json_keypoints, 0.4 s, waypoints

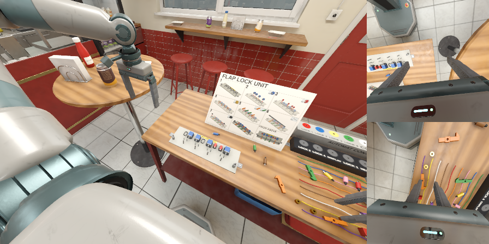R 428 -413 71, 0 1 -100, 99 14 1, 40. L 429 407 230, 0 0 -100, 0 100 0, 128. Base. Camera 123 37 575, 59 32 -74, 48 -88 0
{"right": {"points": [427.1, -413.2, 190.5, 398.1, -416.8, 70.4, 457.2, -408.3, 70.7]}, "left": {"points": [428.9, 407.3, 350.0, 428.7, 481.1, 229.9, 428.8, 333.1, 230.2]}, "base": [0.0, 0.0, 0.000]}

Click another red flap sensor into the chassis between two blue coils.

{"right": {"points": [412.2, -507.3, 176.1, 383.4, -512.1, 55.9, 442.3, -502.1, 56.3]}, "left": {"points": [428.9, 406.8, 350.1, 428.7, 480.8, 230.1, 428.8, 332.8, 230.1]}}
